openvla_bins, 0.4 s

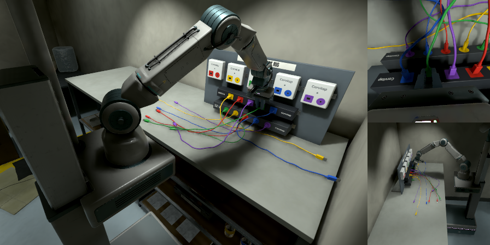R 392 -85 971, 26 64 72, -72 -36 59, 14. Base. Camera 551, 2 -86 -51

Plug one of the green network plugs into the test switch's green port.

131 127 131 128 128 128 0 128 128 128
